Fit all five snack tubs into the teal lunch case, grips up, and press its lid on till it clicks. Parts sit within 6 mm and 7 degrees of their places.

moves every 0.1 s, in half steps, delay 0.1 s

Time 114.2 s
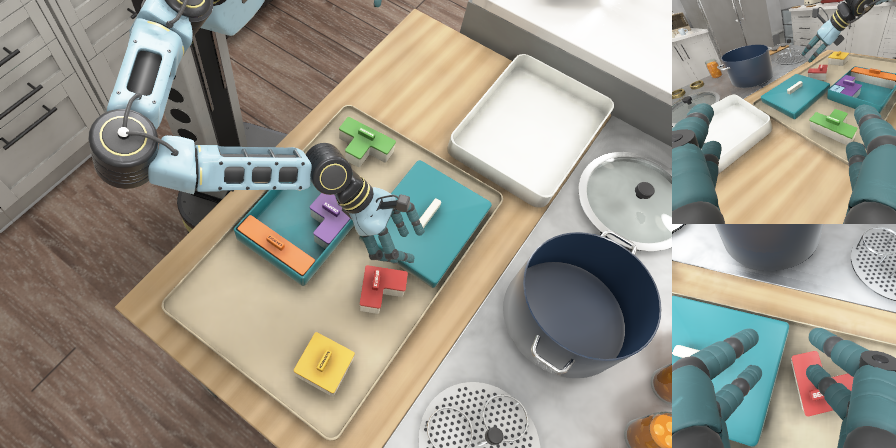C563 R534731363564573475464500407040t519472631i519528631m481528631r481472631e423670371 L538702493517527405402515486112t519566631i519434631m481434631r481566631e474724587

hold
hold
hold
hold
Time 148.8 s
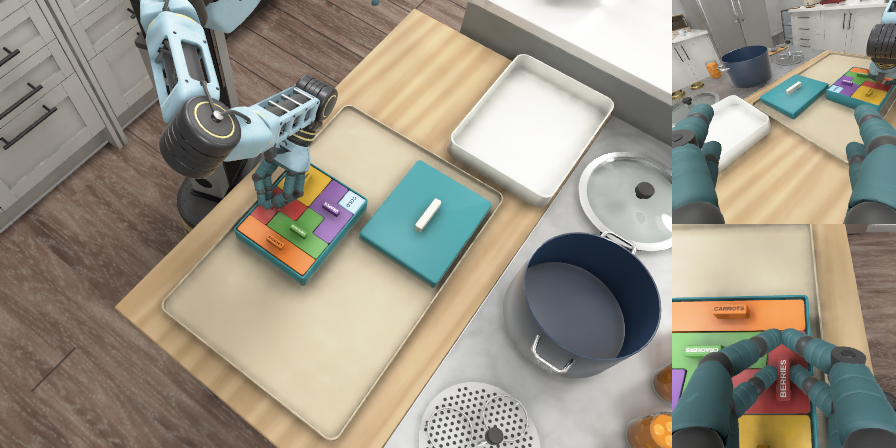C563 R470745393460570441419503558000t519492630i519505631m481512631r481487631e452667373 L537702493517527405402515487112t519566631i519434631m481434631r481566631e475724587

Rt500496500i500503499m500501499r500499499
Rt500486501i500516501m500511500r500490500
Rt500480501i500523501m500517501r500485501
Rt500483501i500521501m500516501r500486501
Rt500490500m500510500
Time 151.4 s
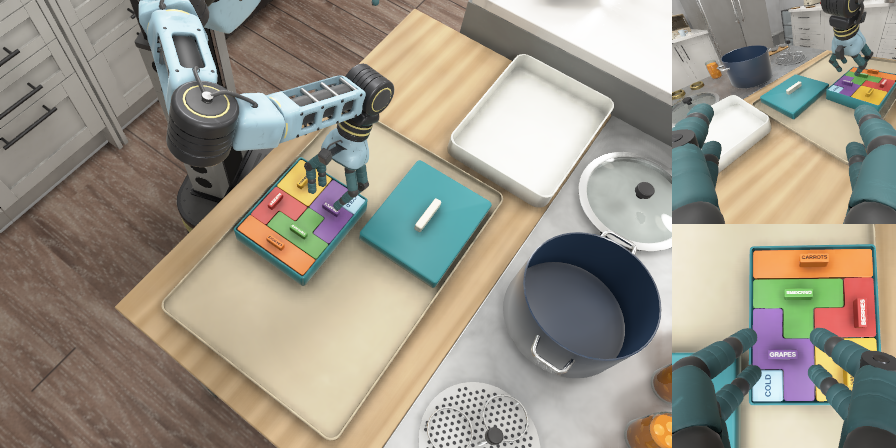C563 R503734391474589463419501559043t519470631i519529631m481530631r481471631e454660374 L537702493517527405402515487112t519566631i519434631m481434631r481566631e475724587

R636506493533500475500e552502520
R636510493533500475500e555508523
R636518493532498474500e556514526
R634524494531498474500
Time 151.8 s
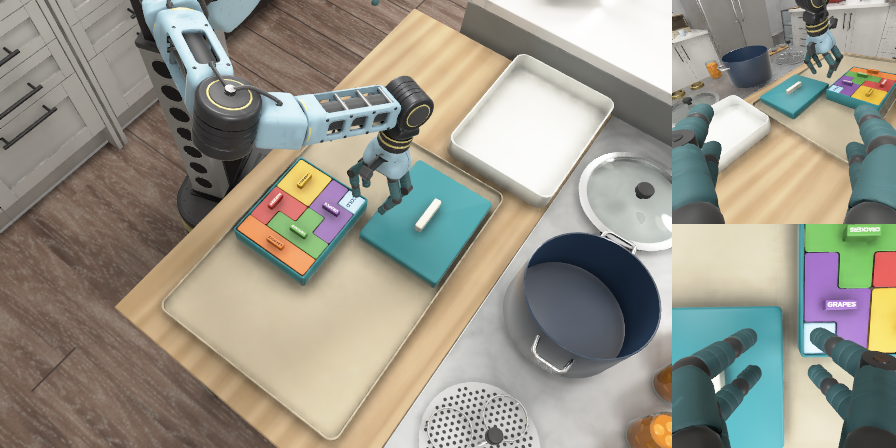C563 R524736390484597480419499559043t519470631i519529631m481530631r481471631e462660377 L537702493517527405402515487112t519566631i519434631m481434631r481566631e475724587

R625532494529498475500
R611534495526500479500
R585536497521500483500
R560532499514500488500
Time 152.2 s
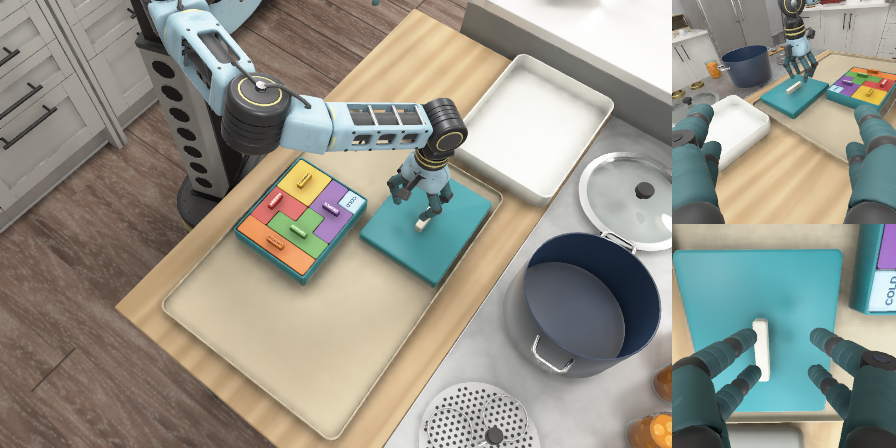C563 R543740390495600495419499559043t519470631i519529631m481530631r481471631e472664382 L537702493517527405402515486112t519566631i519434631m481434631r481566631e475725587

R534524499
R515516500
R504510500
hold
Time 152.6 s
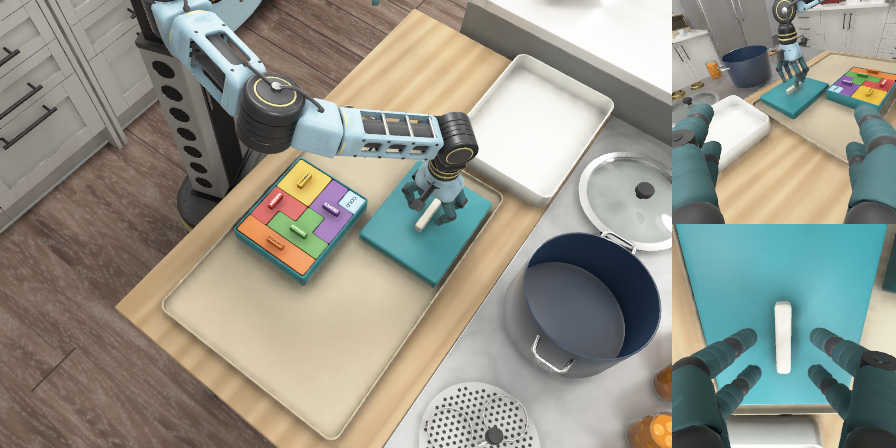C563 R550744390499600500419499559043t519470631i519529631m481530631r481471631e476667385 L537702493517527405402515487112t519566631i519434631m481434631r481566631e475725587

hold
hold
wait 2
R498504501t500506500i500494500m500494500r500505500
R498510501
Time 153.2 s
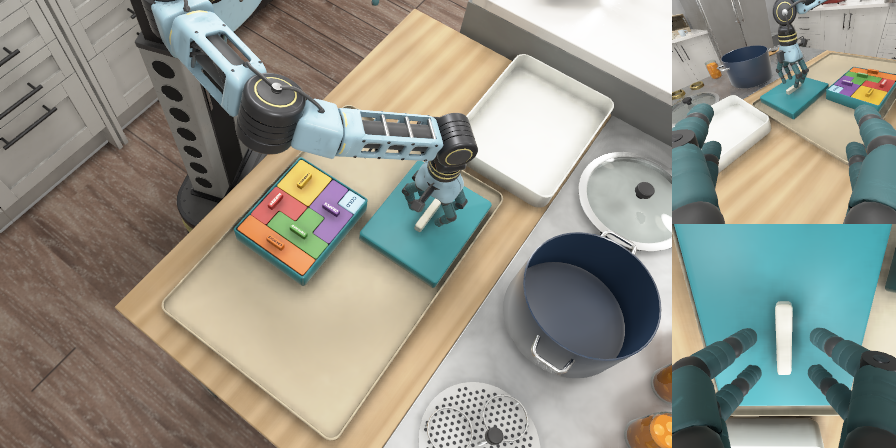C563 R550745390500600500419500559043t519470631i519529631m481530631r481471631e476668385 L537702493517527405402515487112t519566631i519434631m481434631r481566631e475725587

R498520501499500498500t500506500r500506500
R498526501t500506500i500494500m500494500r500506500
R498530501t500506500i500494500m500494500r500505500
R498530501t500506500i500494500m500494500r500506500
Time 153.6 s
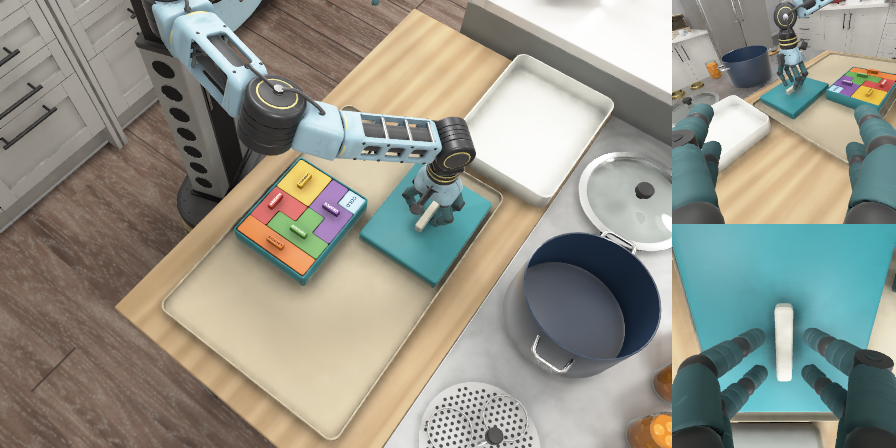C563 R550748390500600500419500559028t519478631i519522631m481523631r481478631e477669386 L537702493517527405402515487112t519566631i519434631m481434631r481566631e475725587

R496526502t500506500i500494500m500494500r500506500
R498518501t500506500i500494500m500494500r500506500
R498510501t500506500i500494500m500494500r500506500
Rt500506500i500494500m500494500r500506500
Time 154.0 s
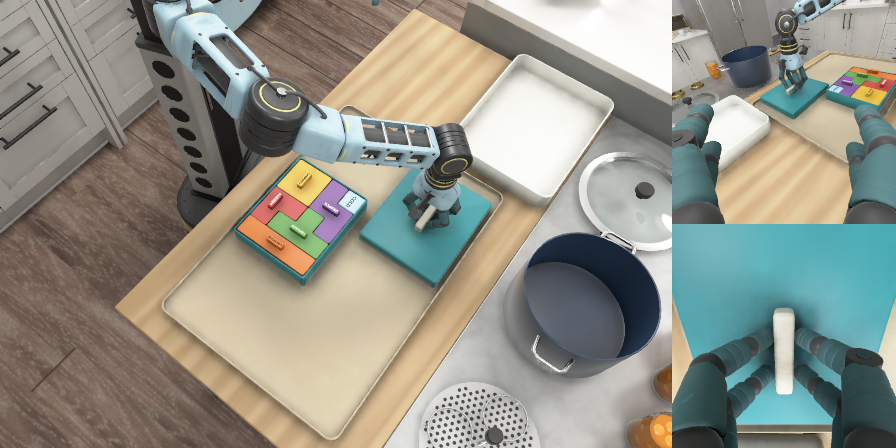C563 R550752390500600499419500559014t519485632i519516631m481516631r481484631e477671386 L537702493517527405402515487112t519566631i519434631m481434631r481566631e475725587

Rt500501500i500499500m500499500r500503500
Rt500510495i500484493m500485493r500514493
Rt500520489i500470483m500471484r500528484
Rt500526484i500461474m500462475r500537475
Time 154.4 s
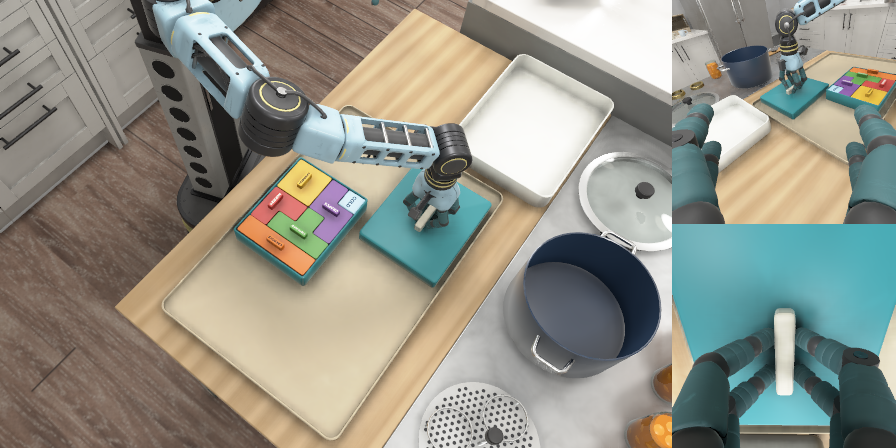C563 R550752390500600499419501559012t519487632i519515632m481515632r481486632e477671386 L537702494517527405402515487112t519566631i519434631m481434631r481566631e475725587

Rm500464476
Rt500524486i500463475m500464476r500535477
hold
R498492501
R498484501
R498466501
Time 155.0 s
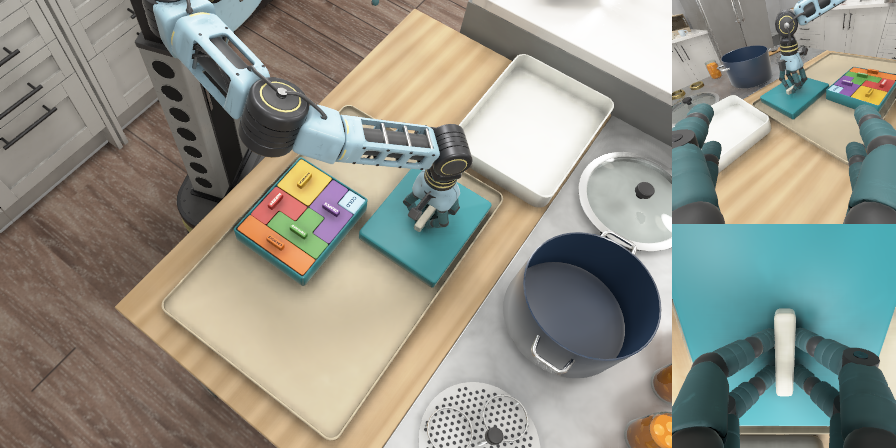C563 R550752390500600500419500559009t519488630i519514631m481513631r481488631e477671386 L537702493517527405402515487112t519566631i519434631m481434631r481566631e475725587

R498446501
R498426501
R496414502
R487416501
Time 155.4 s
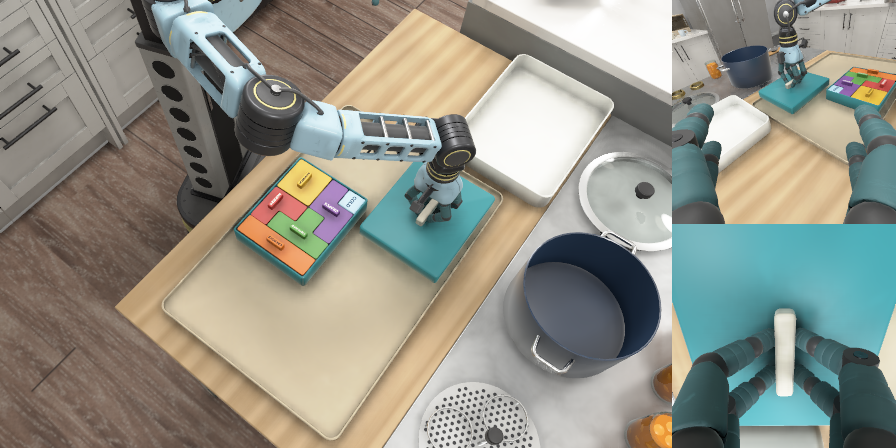C563 R550744390500600499419501559009t519488630i519514631m481513631r481488631e476668385 L537702493517527405402515487112t519566631i519434631m481434631r481566631e475725587

R472426501
R444446500
R415464498
R386480497
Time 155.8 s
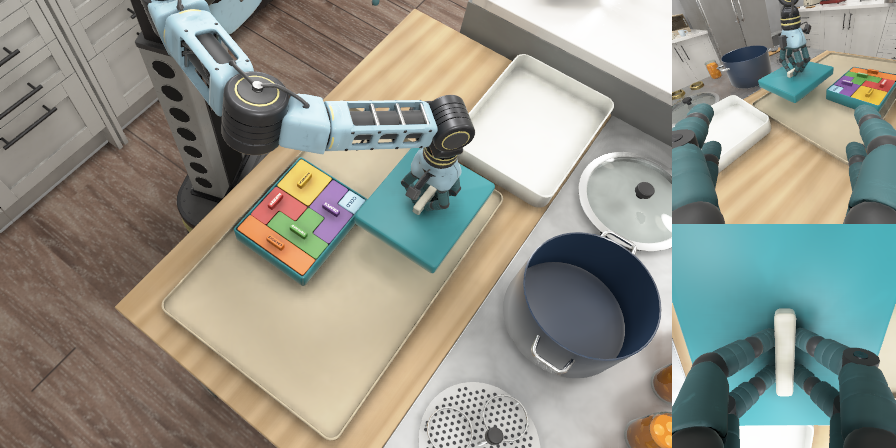C563 R545733390501600499419501559009t519488630i519514631m481513631r481488631e471663382 L537702493517527405402515487112t519566631i519434631m481434631r481566631e475725587

R366492499e384490451
R355496500503500501500
R348498500
R347500501
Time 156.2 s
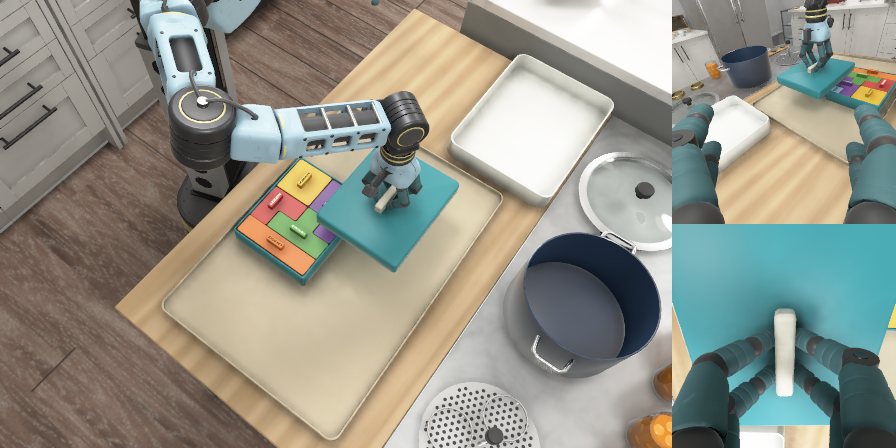C563 R525731389501600499419501559009t519488630i519514631m481513631r481488631e454661374 L537702493517527405402515487112t519566631i519434631m481434631r481566631e475724587

R347502501
R349504502
R356506501
R375510502
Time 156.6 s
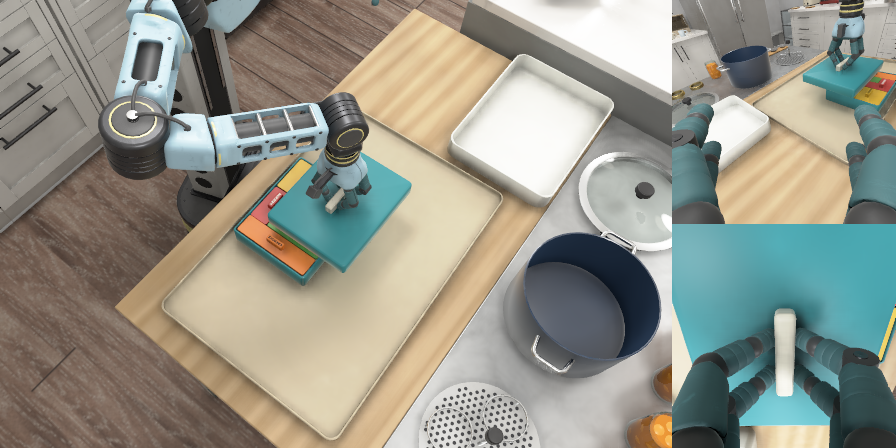C563 R502732389501600500419501559009t519488630i519514631m481513631r481488631e431664371 L537702493517527405402515487112t519566631i519434631m481434631r481566631e475724587

R399514501
R431516500
R460516502
R479514502
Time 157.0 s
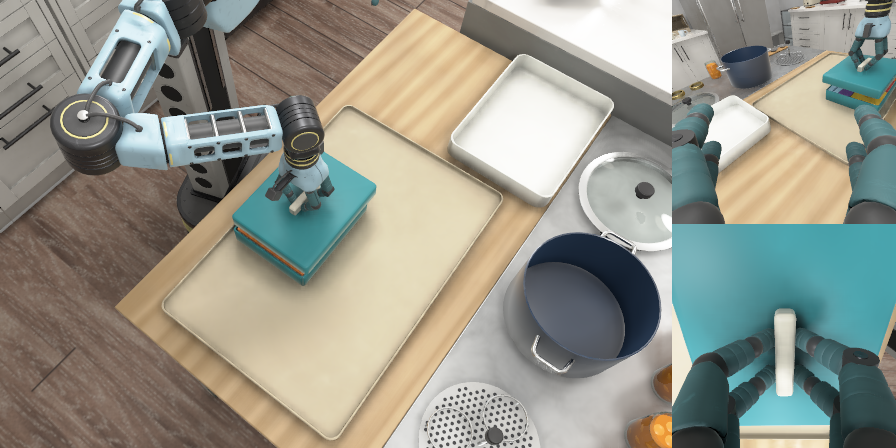C563 R487734388501600500419501559009t519488630i519514631m481513631r481488631e413667374 L537702493517527405402515487112t519566631i519434631m481434631r481566631e475724587

R490510502
hold
hold
hold
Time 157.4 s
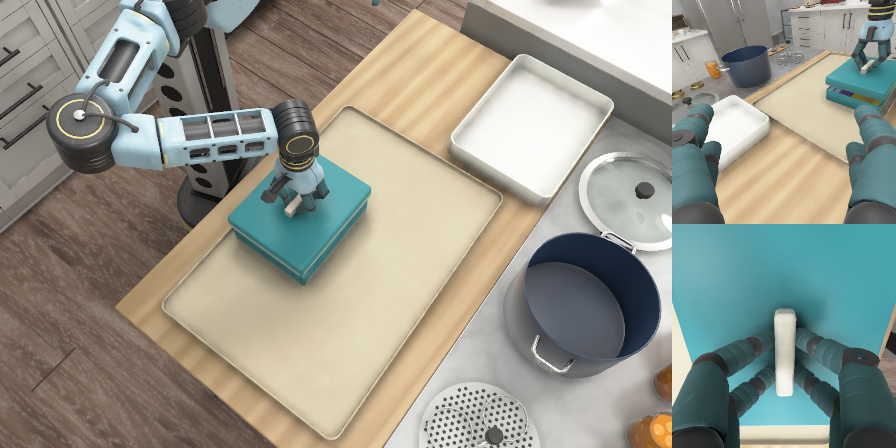C563 R486736388500600500419500559009t519488630i519514631m481513631r481488631e411667374 L537702493517527405402515487112t519566631i519434631m481434631r481566631e475724587

hold
R501502502
R501504502501498502500t500523487i500462474r500535476
R501510502
R499514503
R499518503
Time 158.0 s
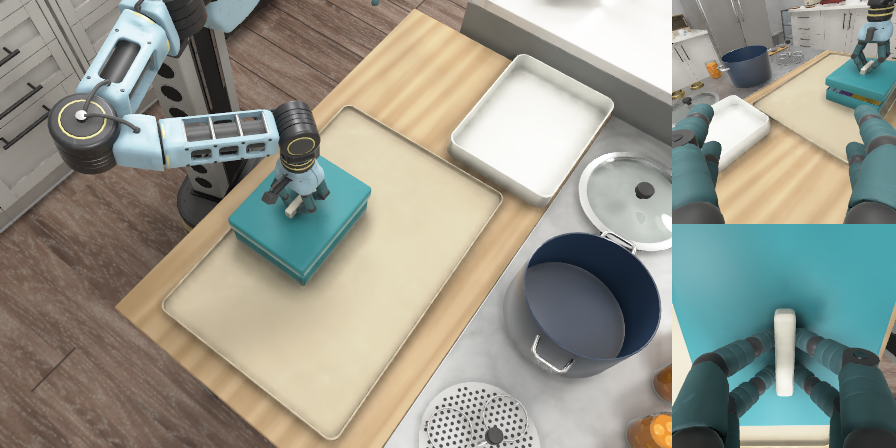C563 R486737388500600500419499558009t519488630i519513631m481513631r481488631e412667374 L537702493517527405402515487112t519566631i519434631m481434631r481566631e475724587

R499520503
R498518501
R498516501
R498514501
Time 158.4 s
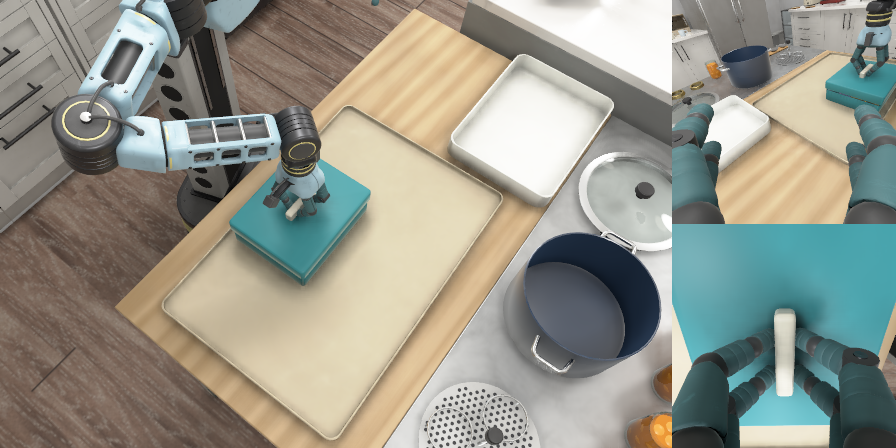C563 R486740388499600501418499558009t519488630i519513631m481513631r481488631e413667374 L537702493517527405402515487112t519566631i519434631m481434631r481566631e475724587

R499512503
R499510503
R499508503
R499506503
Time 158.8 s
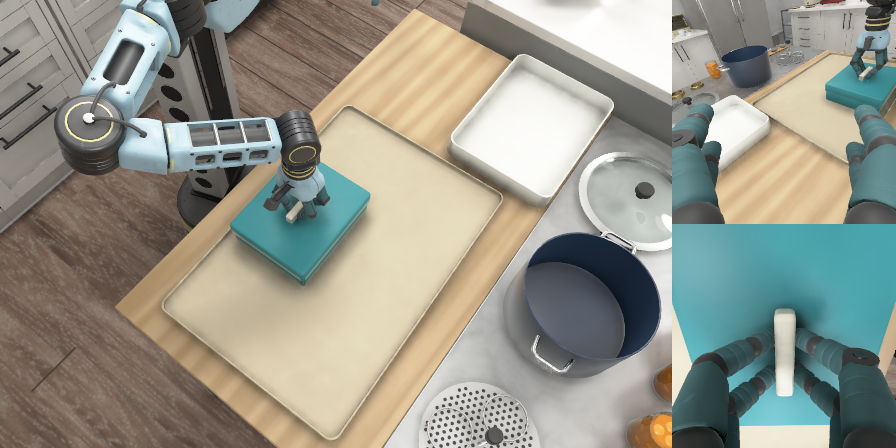C563 R486742388499600501418499558009t519488630i519513631m481513631r481488631e414667374 L537702493517527405402515487112t519566631i519434631m481434631r481566631e475724587

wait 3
R498504501
R498508501
R498512501
R498516501
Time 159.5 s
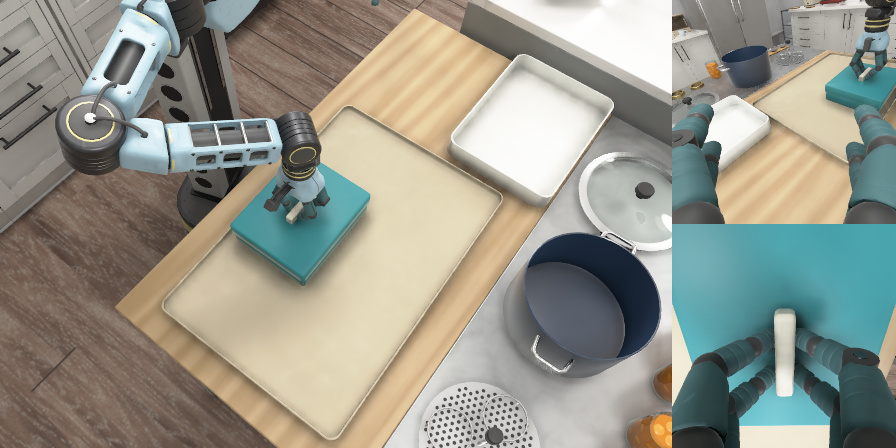C563 R486743388499600500418499558009t519488630i519513631m481513631r481488630e414667374 L537702493517527405402515487112t519566631i519434631m481434631r481566631e475724587

R498518501
R498520501
Rt500525486i500464475
hold
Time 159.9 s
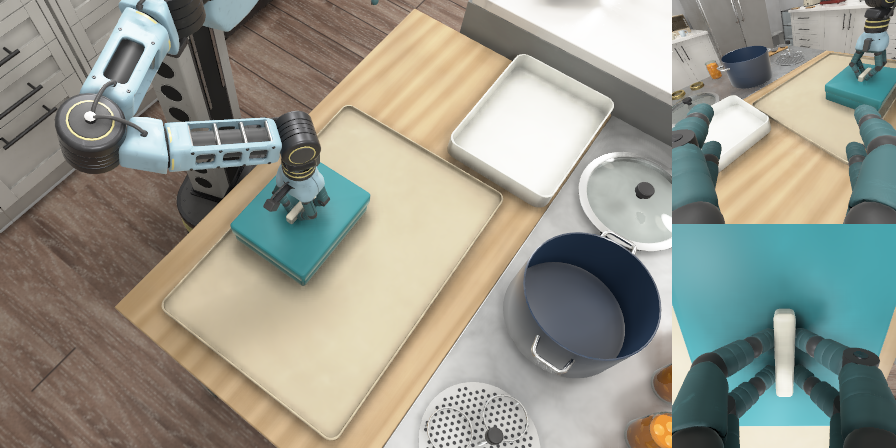C563 R486743389500600500419500558009t519488630i519513631m481513631r481488630e414667374 L537702494517527405402515487112t519566631i519434631m481434631r481566631e475724587

hold
R498514501
R498510501
R498506501
R498502501
R498500501
R498498501
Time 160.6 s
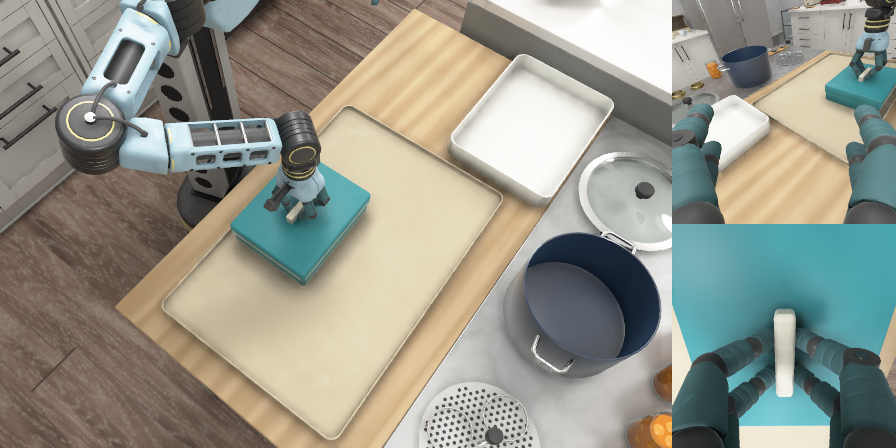C563 R486743389500600500418499558009t519488630i519513631m481513631r481488630e414667374 L537702494517527405402515487112t519566631i519434631m481434631r481566631e475724587

hold
R498498501
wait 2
R498494501
R498492501
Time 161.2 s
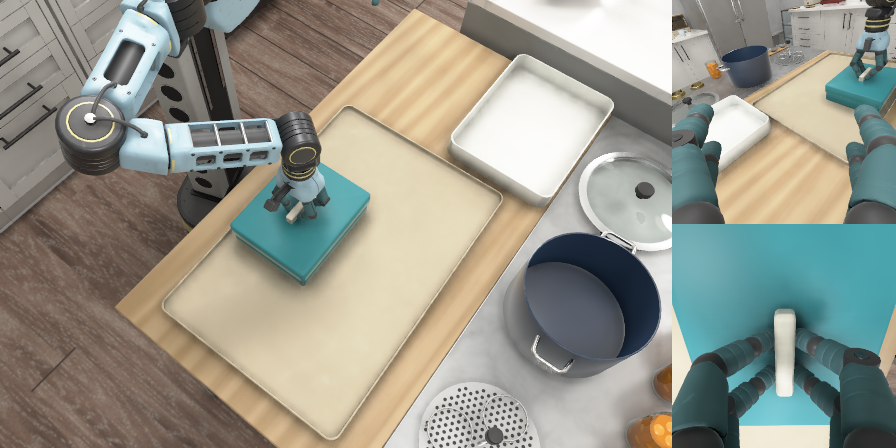C563 R486743388499600501418499558009t519488630i519513631m481513631r481488630e414667374 L537702493517527405402515487112t519566631i519434631m481434631r481566631e475724587

R498486501
R499482503e495504504
R499476503e493506503
R499474503
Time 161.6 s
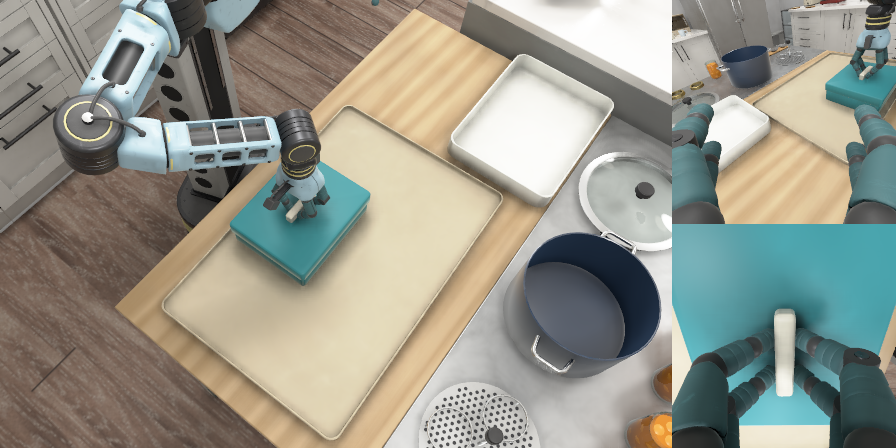C563 R486741388500600501418499558009t519488630i519513631m481513631r481488630e413667374 L537702493517527405402515487112t519566631i519434631m481434631r481566631e475724587

R499474503
R498474501
R498478501
R499484503
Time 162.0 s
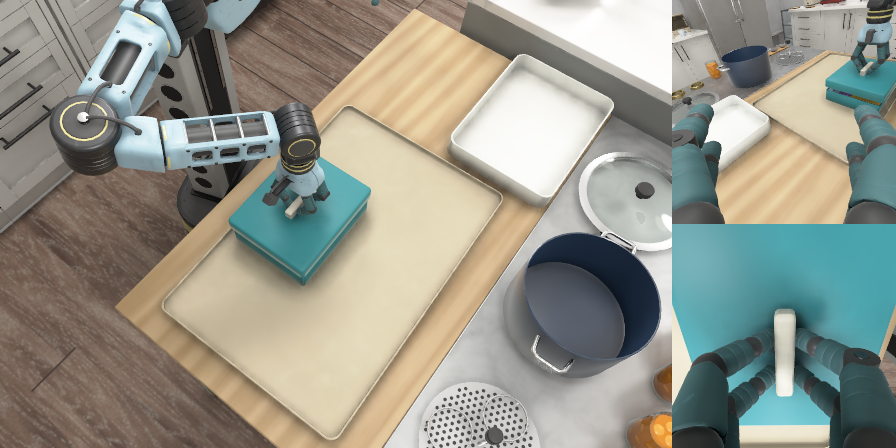C563 R486737388500600500418499558009t519488630i519513631m481513631r481488630e412668374 L537702493517527405402515487112t519566631i519434631m481434631r481566631e475724587

R499490503
hold
hold
hold
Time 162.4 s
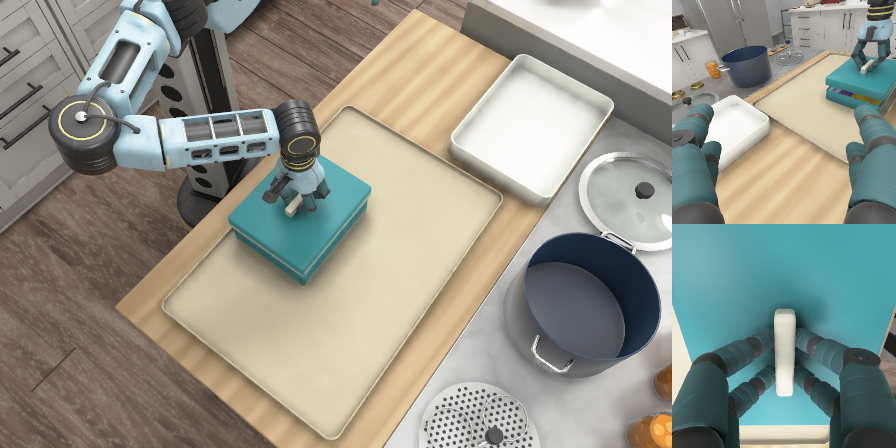C563 R486736388499600501418499558009t519488630i519513631m481513631r481488630e412668374 L537702493517527405402515487112t519566631i519434631m481434631r481566631e475724587

R498502501
R498508501
R496514502502500499500
R497518503
R497518503
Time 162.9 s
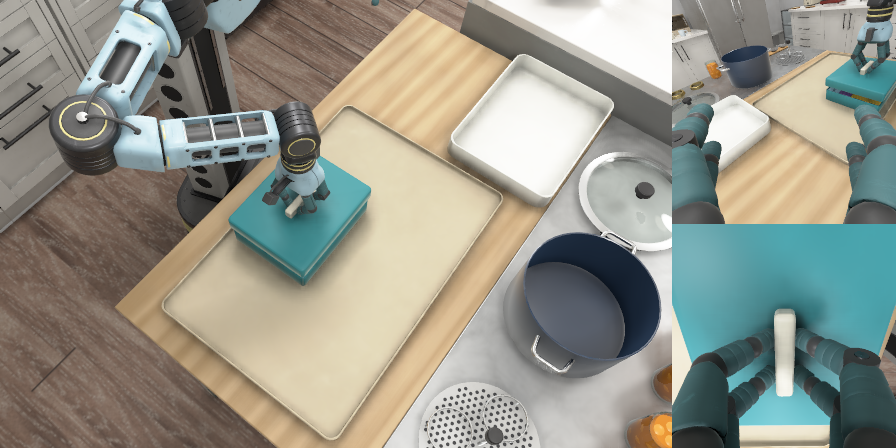C563 R486737388499600501418499558009t519488630i519513631m481513631r481488630e412668374 L537702493517527405402515487112t519566631i519434631m481434631r481566631e475724587

R499518503499500498500
R499516503
R498516501
R498514501
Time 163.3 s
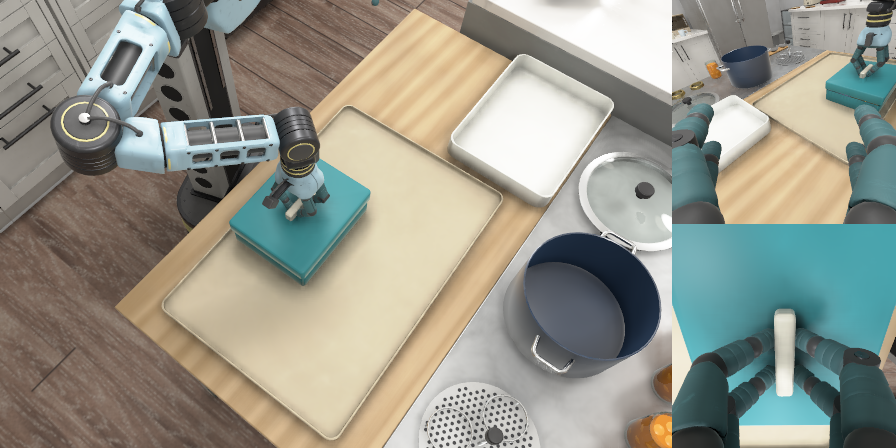C563 R486740388500600501418499558009t519488630i519513631m481513631r481488630e412668374 L537702493517527405402515487112t519566631i519434631m481434631r481566631e475724587

R498514501
R499512503
R499510503
hold
